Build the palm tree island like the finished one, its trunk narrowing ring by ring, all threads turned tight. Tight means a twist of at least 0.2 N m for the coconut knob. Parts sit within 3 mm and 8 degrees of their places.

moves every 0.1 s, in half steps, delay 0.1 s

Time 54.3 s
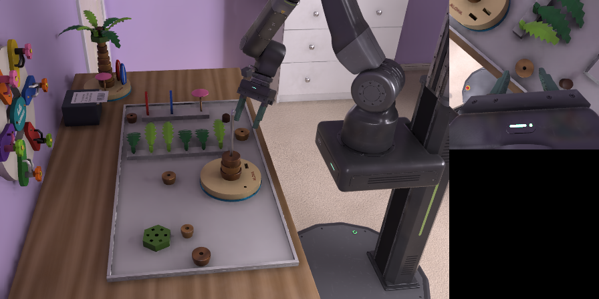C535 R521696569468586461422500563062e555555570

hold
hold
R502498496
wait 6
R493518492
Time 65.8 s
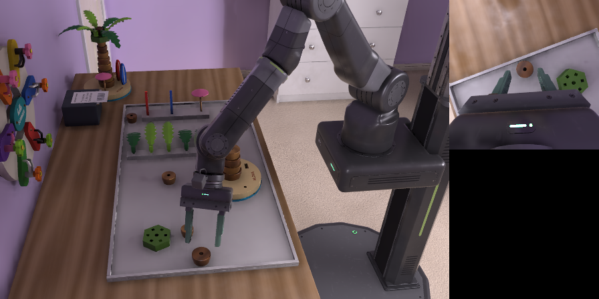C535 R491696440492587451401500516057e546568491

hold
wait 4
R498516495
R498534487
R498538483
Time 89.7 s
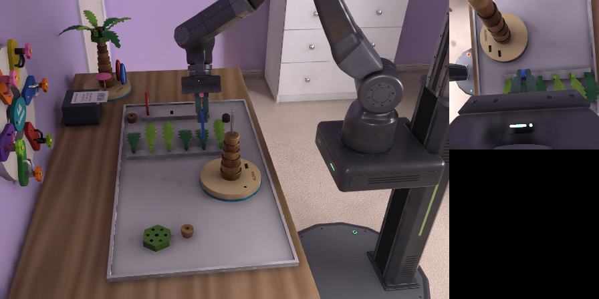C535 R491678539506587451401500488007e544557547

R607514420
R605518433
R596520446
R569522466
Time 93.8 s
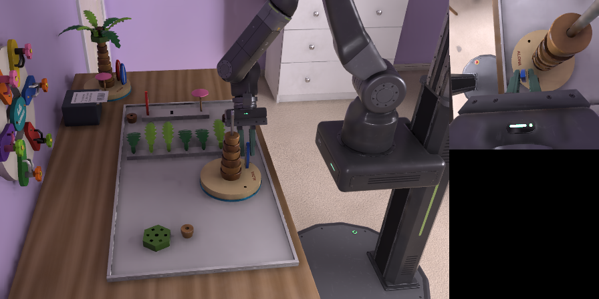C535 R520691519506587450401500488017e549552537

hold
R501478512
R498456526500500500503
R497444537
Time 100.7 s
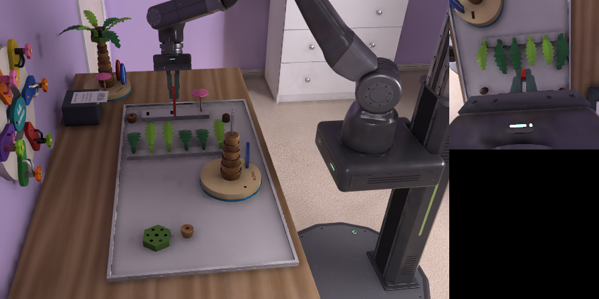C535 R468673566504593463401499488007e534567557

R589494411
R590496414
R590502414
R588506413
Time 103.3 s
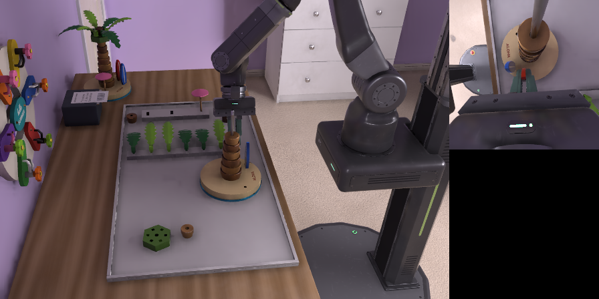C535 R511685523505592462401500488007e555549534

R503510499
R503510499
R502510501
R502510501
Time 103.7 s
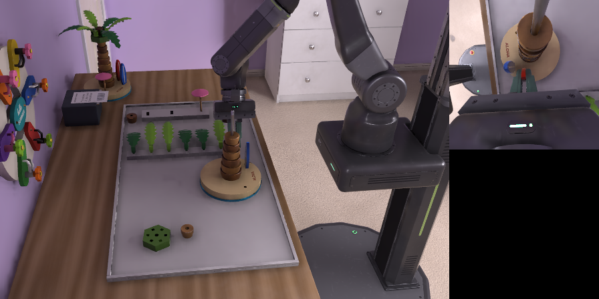C535 R511687523505592462401500488007e553551534

R502508501
R503508499
R503510499
R502508501
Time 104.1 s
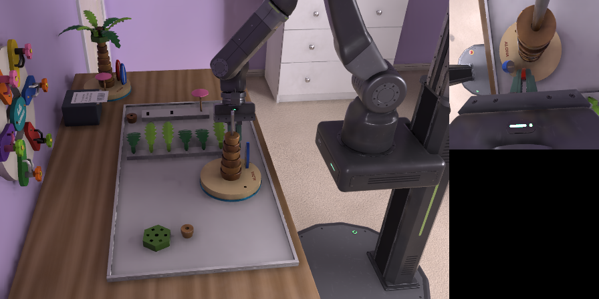C535 R511689523505592462401500488007e551552534

hold
hold
hold
R500500500502500501510
hold
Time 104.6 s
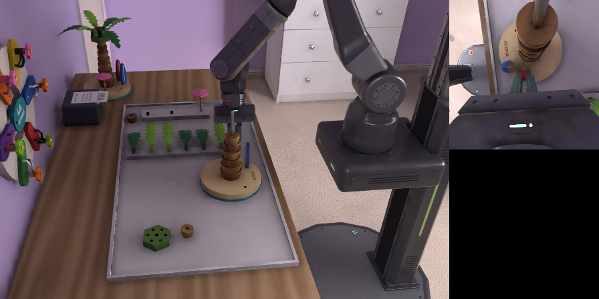C535 R511690524505592462401500488007e550552535

hold
hold
hold
R503500499
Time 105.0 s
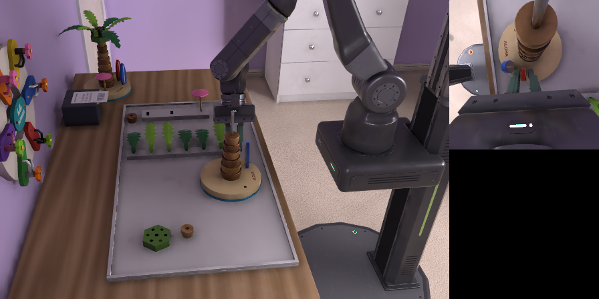C535 R511690524504593462401500488017e550552534

hold
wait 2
R502476510
R499454520500502500532
R497444528500504500500
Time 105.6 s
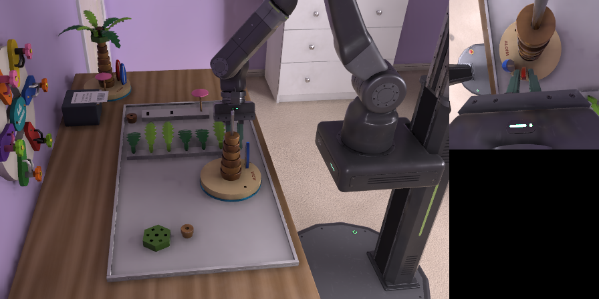C535 R511687525504593462401500488017e551551535

R493450535500506500500
R483464554498514499500
R470478575498522499500
R451492594496532500500
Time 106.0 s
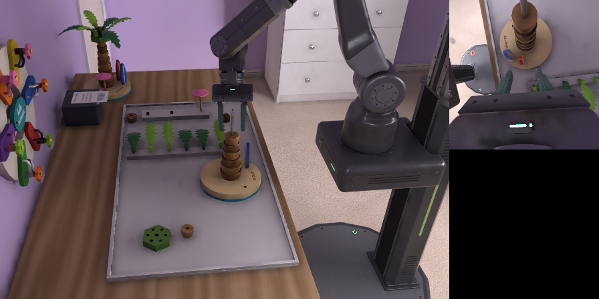C535 R508678534502592461400500496049e559547539

R437502603496540500500
R428508604496544500500
R421512599496546503500
R413514592496550503500
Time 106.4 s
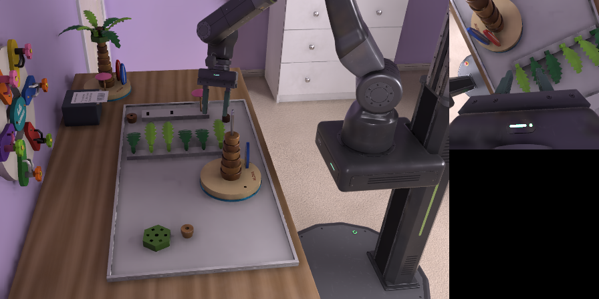C535 R494679556490591459403501525049e553551550

R407518587496552503500
R400520579498552504500
R395522572497552505500
R390524564497552505500
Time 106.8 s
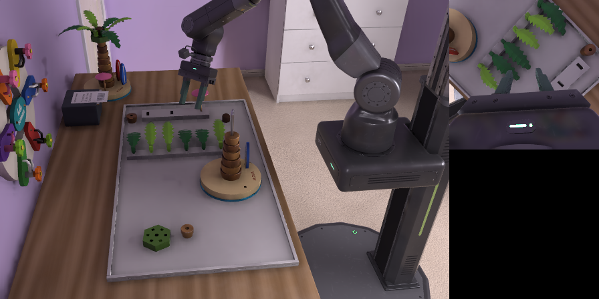C535 R474683574474589464419501559049e544559561

R388526559497550505500
R384526550497548505500
R382528540499544506500
R389532528500538504500
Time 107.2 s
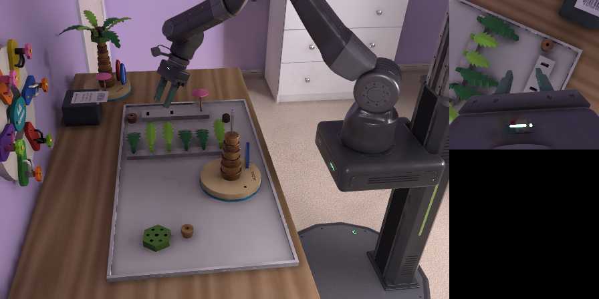C535 R450689587460588473445501584049e533571566

R402530514500532504500
R432524505500522504500
R461518498501512503500
R485508494
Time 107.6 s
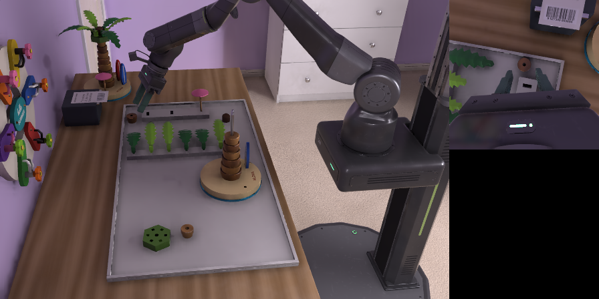C535 R432695591454587481463501593049e522583566

R496500495
hold
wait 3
R502498496
hold
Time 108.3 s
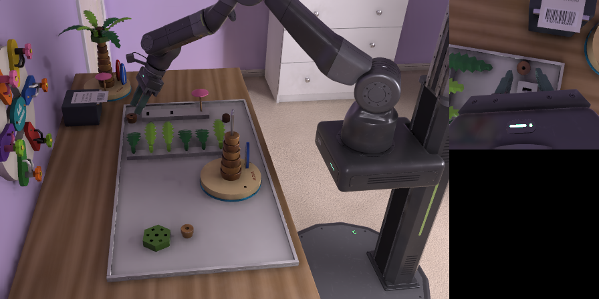C535 R431696591454587482464500593049e521585566

hold
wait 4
R494516495
R485532490
R481536488
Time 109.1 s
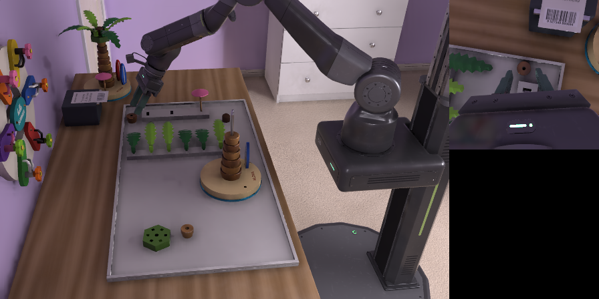C535 R430697590453587482464500593049e520586566

R486524493
R494512495
R499502497
hold
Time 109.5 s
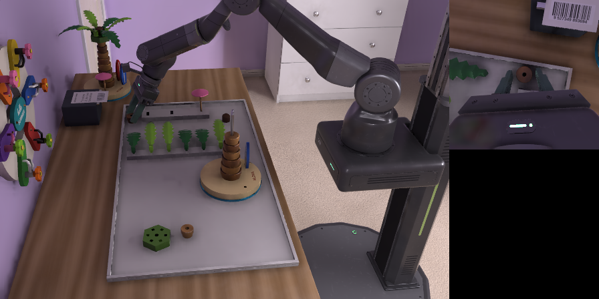C535 R427703589454587482464500593049e517591565

R503498499500500500460
R501498498500500500460
R501498498500500500460
R501500498500500500460
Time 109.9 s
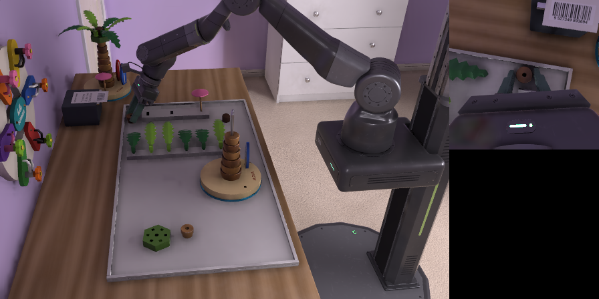C535 R427703589454587482464500593034e517591565

hold
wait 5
R505480494
R514460487500498500500
R532442469502492501500
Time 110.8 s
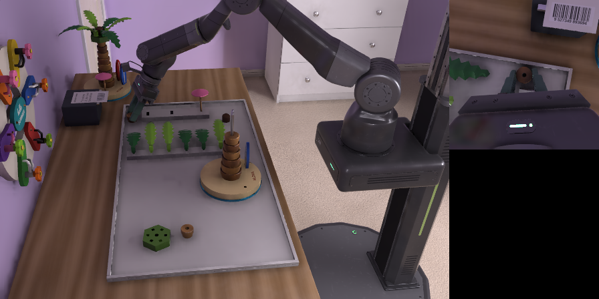C535 R427701588454587482464500593033e517590565

R550438452500488500500
R566430433500484500500
R578426424500480500500
R584424417500476500500
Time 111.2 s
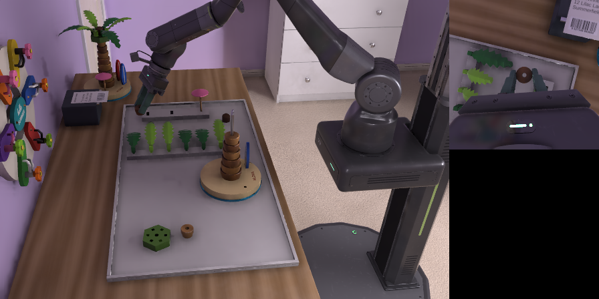C535 R438688577455587478455500589033e526576560

R586424418498474499500
R586426417498472499500
R585428416499472497500
R587430415499472497500
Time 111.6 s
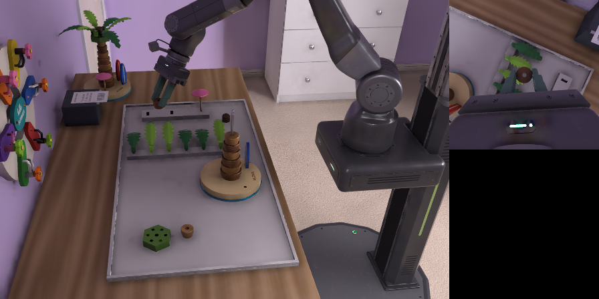C535 R456672560460586470439500579033e541559552

R587430415500472500500
R587432415500472500500
R590434414498472499500
R590436414498472499500
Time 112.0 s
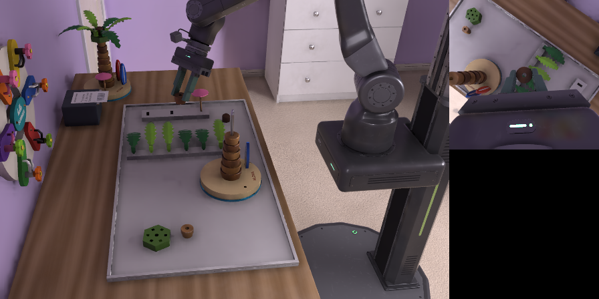C535 R474658542467587463425500566033e559547543

R591438412500472500500
R591442412501474498500
R593446413499476497500
R589462416498478499500
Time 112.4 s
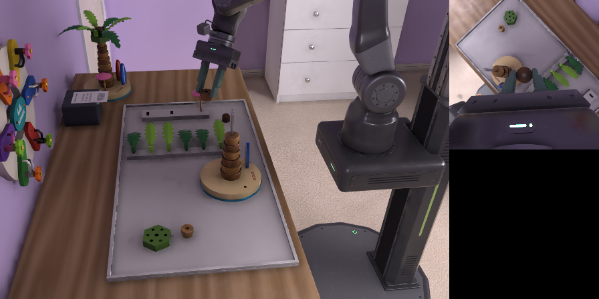C535 R493645523475587457414500550033e580539537

R581478423498482499500
R556500446498488499500
R528516472500492500500
R510516489
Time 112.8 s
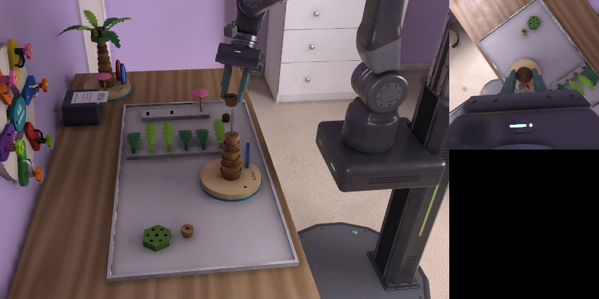C535 R508643510480587454409500540033e595536536

R502506496
hold
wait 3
R499500502
R498502504
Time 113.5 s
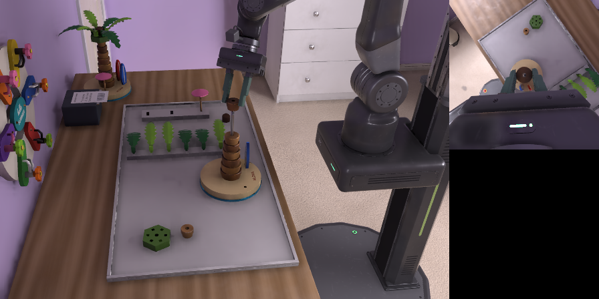C535 R508644509480587454408500539033e594536535

hold
hold
R503498499
hold
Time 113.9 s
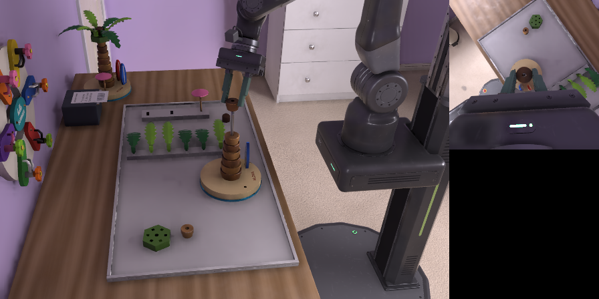C535 R508644509480587454408500539033e594537535

hold
hold
R502504501
R502508501
R500512500
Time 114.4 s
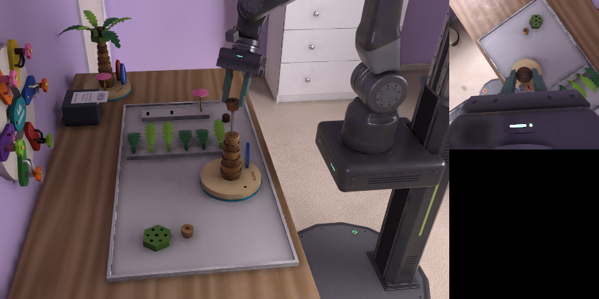C535 R508645509480587454408500539033e594536535

R500512500
R500512500
R502510501
R502510501
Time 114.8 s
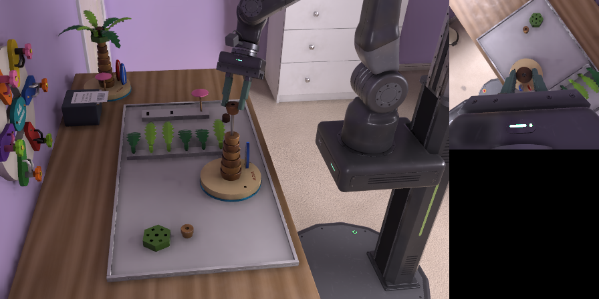C535 R508647509480587454408500539033e592537535

R501510498
R501510498
hold
R500500500
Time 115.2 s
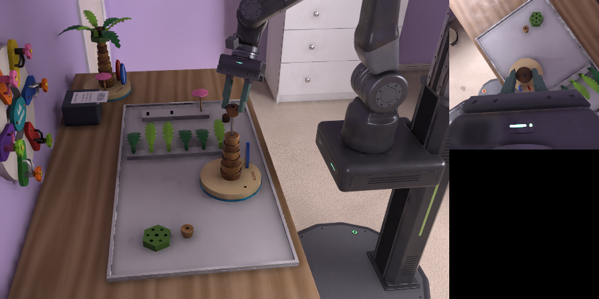C535 R508649509480587454408500539033e591537535

hold
hold
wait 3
R501498498
R501496498
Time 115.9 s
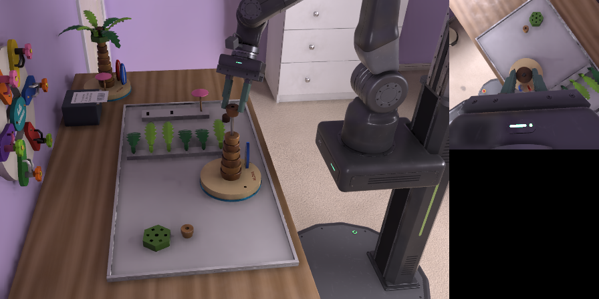C535 R508649509480587454408500539033e591537535

R502492501
R502498501
R500506500
R500510500
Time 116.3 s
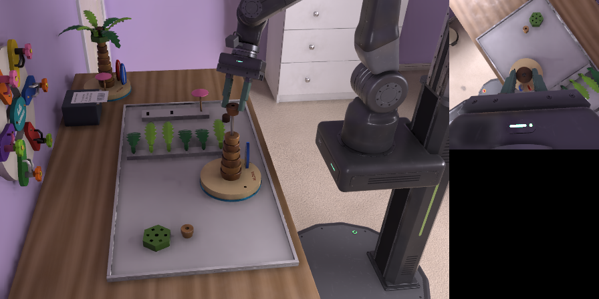C535 R508648509480587454408500539033e591537535

R500508500
R502504501
hold
hold
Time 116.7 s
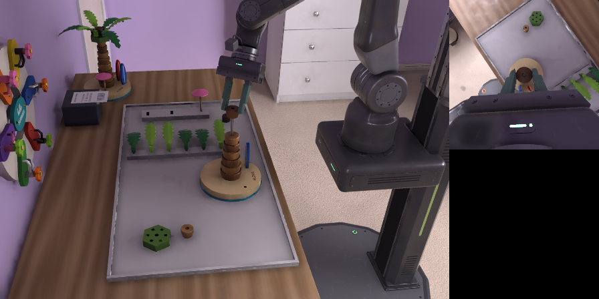C535 R508650509480587454408500539033e590537535

R500502500
R500518500
R503536499
R503554499
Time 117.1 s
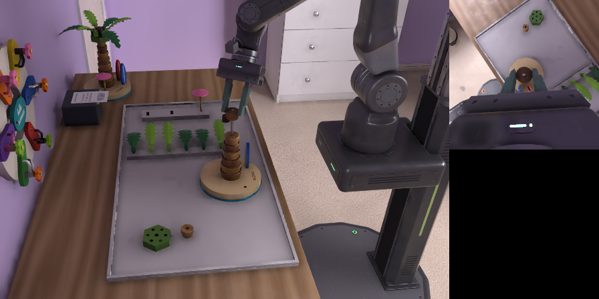C535 R508652509480587454408500539033e589537534

R500560500
R500548500
R502528501500500500511
R502512501
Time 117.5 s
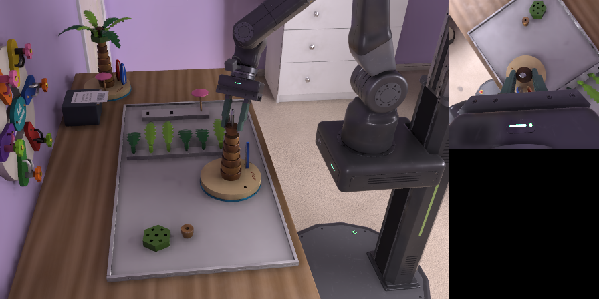C535 R508663509480587454408500539033e579539533

R502504501
hold
hold
hold
R505478512
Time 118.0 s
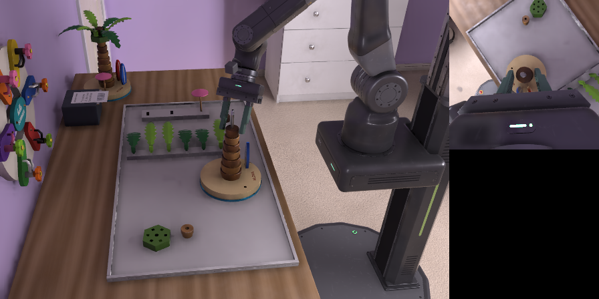C535 R508664509480587454408500539044e578540533

R510456523
R513434532500498500500
R510424532500494500500
R498422521500492500500
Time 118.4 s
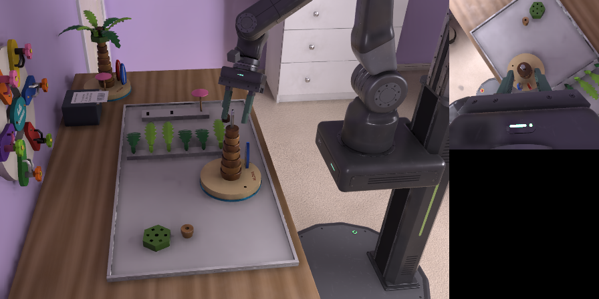C535 R510656513481587454408500539044e586538535

R482428504500492500500
R464454479501492498500
R451484456500490500500
R442518434500488500500
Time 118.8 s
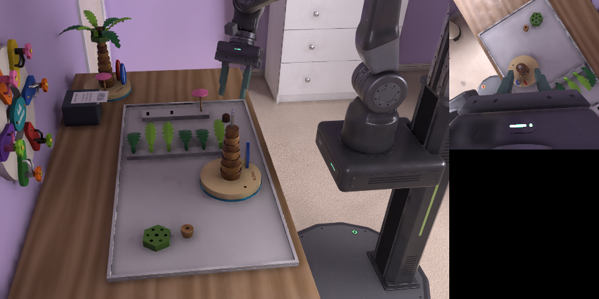C535 R506642514483587453406500534044e592537536

R438540420500486500500
R442558413500484500500
R448568414499484502500
R458578417497484501500
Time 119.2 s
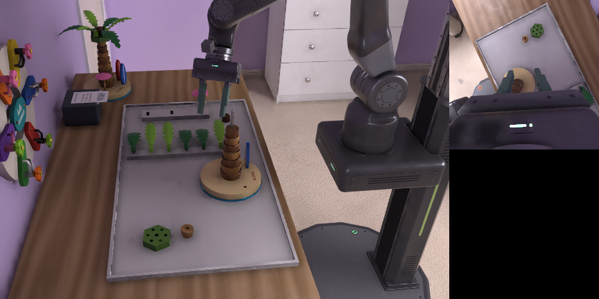C535 R493649499489587452403500524044e574541530

R463582420497484501500
R471588422499484502500
R476592424499484502500
R483596428499484502500
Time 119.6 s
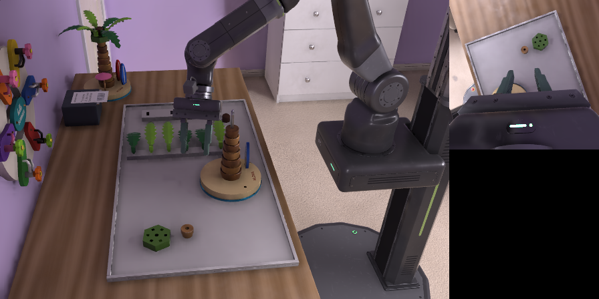C535 R485667481495587451401500512044e555551520

R486596432499486502500
R493590440500490500500
R497580449500492500500
R501556464499494502500
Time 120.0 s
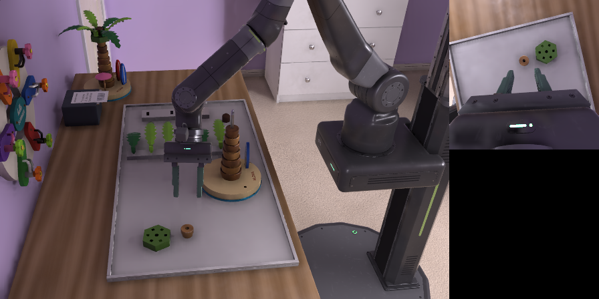C535 R481687466500587450400500501044e541564508

R501534480499496502500
R501512494
R503504499
hold
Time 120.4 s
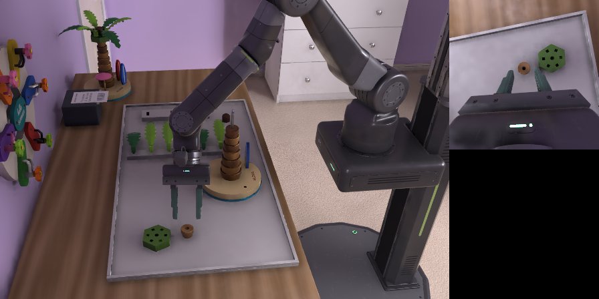C535 R481696461501587450400500498044e536570503

hold
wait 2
R501496503
R503496504
hold
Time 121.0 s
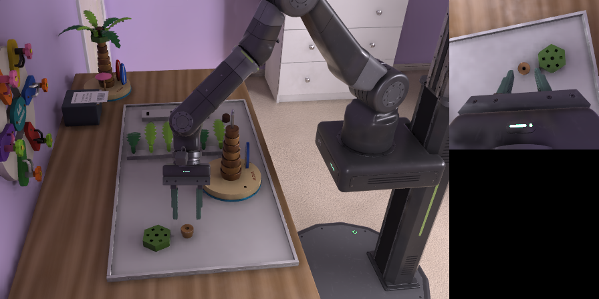C535 R481696461501587450400500498044e536570503

hold
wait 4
R501516489
R501532480
R502536479
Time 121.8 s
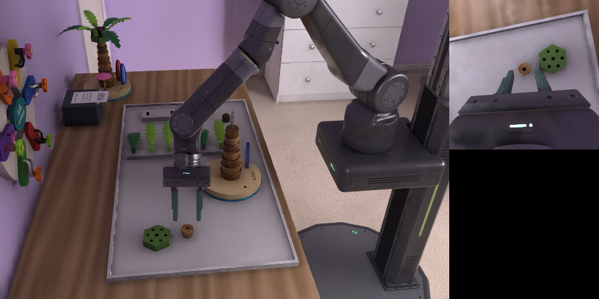C535 R481698460501587450400500498044e536571503

R501526485
R501514494
hold
R502498501
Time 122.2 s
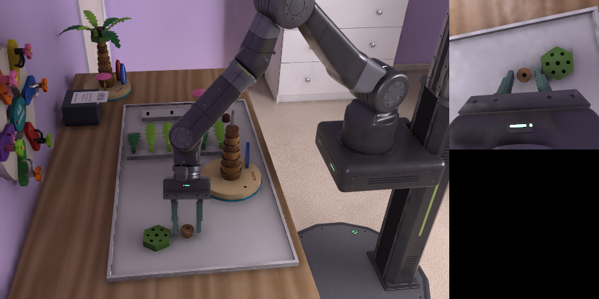C535 R481703457501587450400500498044e533575499

R502496501500500500460
R502498501500500500460
R502500501500500500460
hold
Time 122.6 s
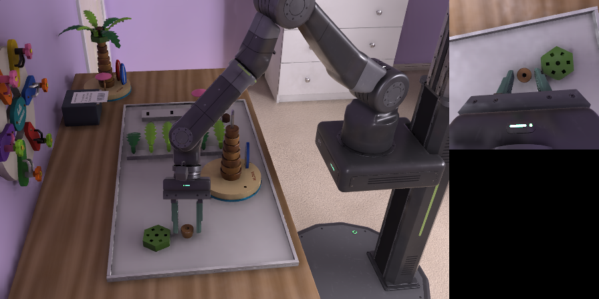C535 R481703457501587450400500498044e533575499

R502498501500500500464
hold
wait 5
R503476506
R507450513500502500500
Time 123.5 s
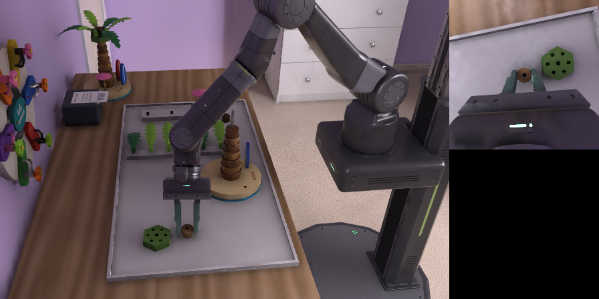C535 R482703457501587450400500498030e533575499

R516426533500508500500
R525414551500512500500
R533404567500514500500
R539398572500518500500
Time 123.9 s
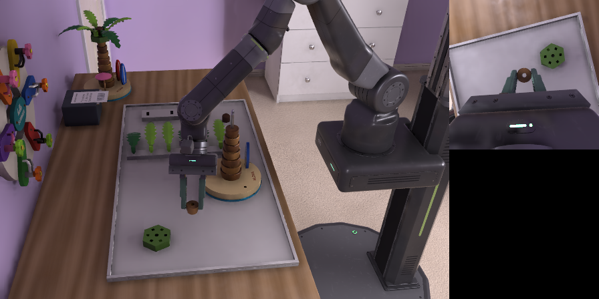C535 R485687465498587450400500505030e541564506

R541398578500520500500
R540398579500520500500
R541400582501522498500
R542402583501522498500
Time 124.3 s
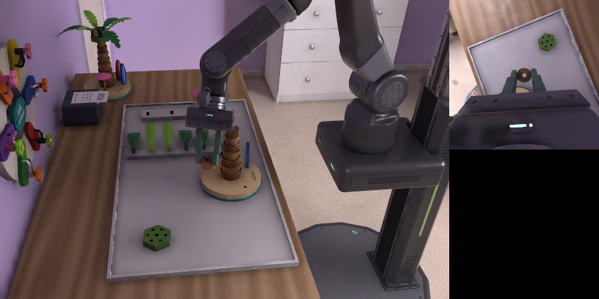C535 R494666481490587451402500519030e560548519

R544404584500520500500
R545410587500518500500
R545428587501516498500
R541450582501514498500
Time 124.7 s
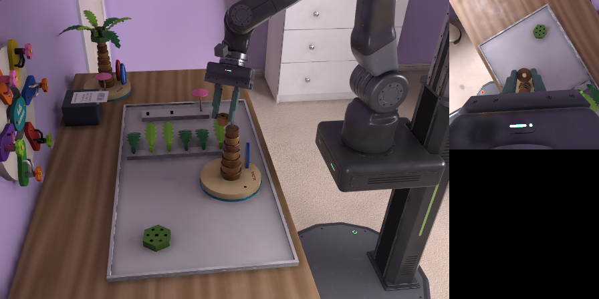C535 R503646499483586453406500533030e584538531

R529484558501510498500
R515512528501506498500
R503518508
hold
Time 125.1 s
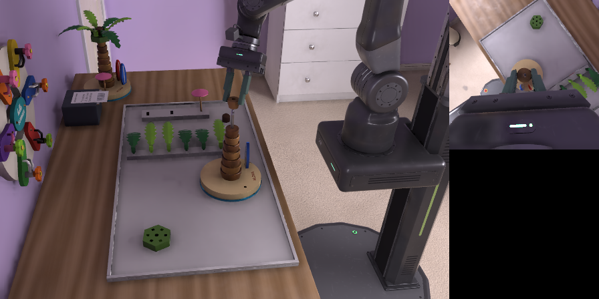C535 R508644509481587454408501540030e594536535

R500500500
hold
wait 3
R501500498
hold
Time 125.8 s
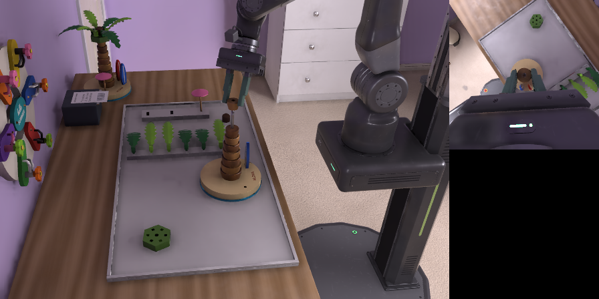C535 R508644509481587454408501539030e594537535

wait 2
R500502500
R500508500
R500510500
R502510501
